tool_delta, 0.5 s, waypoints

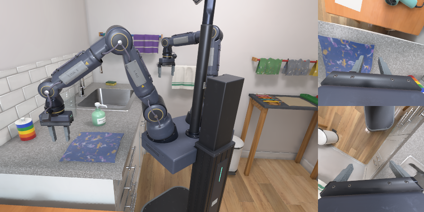R 63 296 1290, 0 100 0, -80 0 -60, 110. L -404 435 647, -2 100 2, -100 -2 -9, 44. Base. Camera 1451, 1 39 92, 100 -3 0

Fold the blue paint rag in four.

R500500500500500500500 L506492504503502514500 B500500500
